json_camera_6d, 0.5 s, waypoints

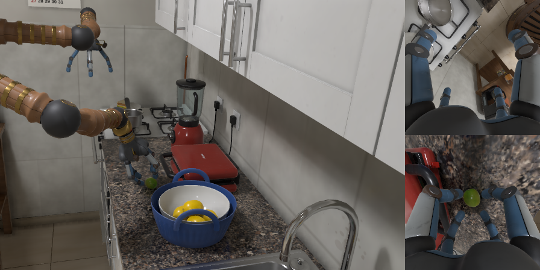R -233 167 1671, 34 83 45, -84 5 54, 66, tips 0 -43 179, 42 0 179, 0 43 179, -43 0 179. L -611 -355 2176, -7 93 36, 29 36 -89, 195, tips 0 110 179, 110 0 179, 0 -110 179, -110 0 179. Camera 831, 7 -93 -36
{"right": {"position": [-0.233, 0.167, 1.671], "rotation": [-0.427, 0.559, -0.711, -0.839, 0.048, 0.542], "gripper": 0.066, "thumb": [0.000, -0.043, 0.179], "index": [0.042, 0.000, 0.179], "middle": [0.000, 0.043, 0.179], "ring": [-0.043, 0.000, 0.179]}, "left": {"position": [-0.611, -0.355, 2.176], "rotation": [0.955, -0.042, 0.292, 0.287, 0.362, -0.887], "gripper": 0.195, "thumb": [0.000, 0.110, 0.179], "index": [0.110, 0.000, 0.179], "middle": [0.000, -0.110, 0.179], "ring": [-0.110, 0.000, 0.179]}}

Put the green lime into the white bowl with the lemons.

{"right": {"position": [-0.221, 0.195, 1.686], "rotation": [-0.426, 0.562, -0.709, -0.838, 0.050, 0.544], "gripper": 0.067, "thumb": [0.000, -0.043, 0.179], "index": [0.043, 0.000, 0.179], "middle": [0.000, 0.043, 0.179], "ring": [-0.043, 0.000, 0.179]}, "left": {"position": [-0.611, -0.355, 2.176], "rotation": [0.955, -0.042, 0.293, 0.287, 0.362, -0.887], "gripper": 0.195, "thumb": [0.000, 0.110, 0.179], "index": [0.110, 0.000, 0.179], "middle": [0.000, -0.110, 0.179], "ring": [-0.110, 0.000, 0.179]}}
